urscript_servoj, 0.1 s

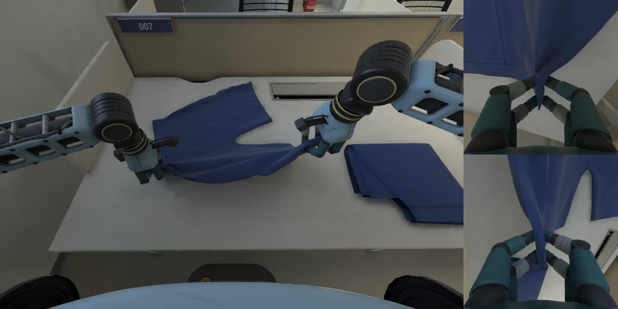R joints 88 64 -80 127 86 -90 48, 420 -204 932, 19 5 -98, 95 24 20, 0, tips 19 -9 129, 19 7 128, -19 8 129, -19 -7 129. L joints 78 64 -85 129 76 -88 83, 390 213 850, 10 3 -99, -95 -30 -10, 1, tips 18 9 129, 19 -9 128, -19 -8 128, -19 8 129. Torso joints 620. Base. Head 0 55. Camera 125 0 1309, 57 0 -82, 0 -100 0
servoj([1.5406, 1.1202, -1.3953, 2.2226, 1.4984, -1.5670, 0.8447]) # right
rq_move(255) # right
set_thumb([0.019, -0.009, 0.129]) # right
set_index([0.019, 0.007, 0.128]) # right
set_middle([-0.019, 0.008, 0.129]) # right
set_ring([-0.019, -0.007, 0.129]) # right
servoj([1.3643, 1.1206, -1.4879, 2.2575, 1.3329, -1.5322, 1.4464]) # left
rq_move(252) # left
set_thumb([0.018, 0.009, 0.129]) # left
set_index([0.019, -0.009, 0.128]) # left
set_middle([-0.019, -0.008, 0.128]) # left
set_ring([-0.019, 0.008, 0.129]) # left
set_torso([0.620])
set_base([0.000, 0.000, 0.0000])
set_head([0.0004, 0.9615])

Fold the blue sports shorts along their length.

servoj([1.5704, 1.0667, -1.3675, 2.1473, 1.5167, -1.5860, 0.8052]) # right
set_thumb([0.018, 0.015, 0.114]) # right
set_index([0.019, -0.026, 0.103]) # right
set_middle([-0.019, -0.027, 0.102]) # right
set_ring([-0.019, 0.028, 0.101]) # right
servoj([1.3856, 1.1153, -1.4661, 2.2248, 1.3646, -1.5524, 1.4156]) # left
rq_move(255) # left
set_thumb([0.019, -0.016, 0.113]) # left
set_index([0.019, 0.025, 0.103]) # left
set_middle([-0.019, 0.026, 0.103]) # left
set_ring([-0.019, -0.026, 0.103]) # left
set_head([0.0004, 0.9601])
